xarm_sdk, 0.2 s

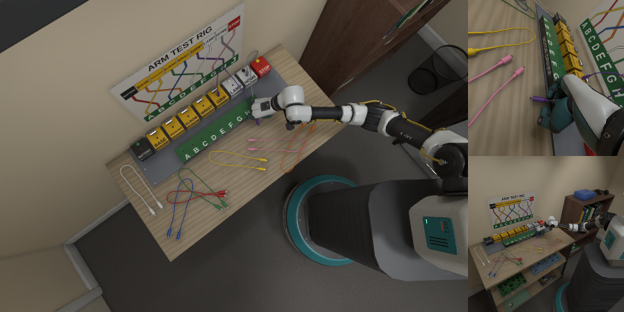R 495 -464 25, 0 -8 -100, 100 8 0, 11, tips 17 29 106, 17 66 108, 6 43 74, -10 40 66, -22 39 60. Base. Camera 624 -89 1096, -1 -19 -98, -100 3 1
arm.set_servo_cartesian([495.5, -463.9, 25.4, -179.9, 4.8, 94.6])
arm.set_gripper_position(98)
arm.move_thumb(17.5, 28.5, 106.2)
arm.move_index(17.5, 65.7, 107.6)
arm.move_middle(6.3, 43.4, 74.1)
arm.move_ring(-10.2, 39.8, 65.9)
arm.move_little(-21.6, 38.7, 59.7)
base.move(0.0, 0.0, 0.0)

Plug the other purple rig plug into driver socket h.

arm.set_servo_cartesian([489.4, -460.5, 10.5, -180.0, 4.5, 94.4])
arm.set_gripper_position(96)
arm.move_thumb(17.5, 28.5, 106.3)
arm.move_index(17.7, 66.4, 107.4)
arm.move_middle(6.3, 43.6, 73.8)
arm.move_ring(-10.3, 39.8, 65.8)
arm.move_little(-21.2, 39.2, 59.3)
base.move(0.1, -0.1, 0.0)
